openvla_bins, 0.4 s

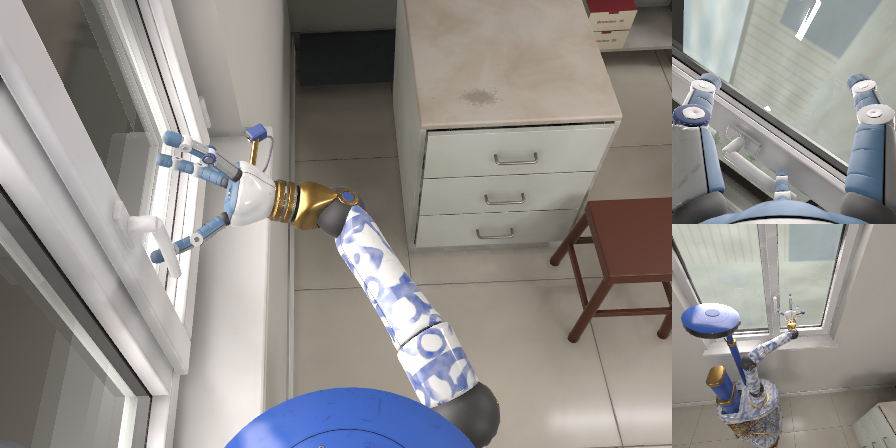R -231 -59 928, -94 -16 -29, -33 58 75, 142, tips 0 -82 147, 71 41 147, -91 48 135. Camera 2201, -4 -56 -83

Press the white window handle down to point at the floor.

155 107 136 128 128 128 255 128 128 128 128 128 128 139 121 139
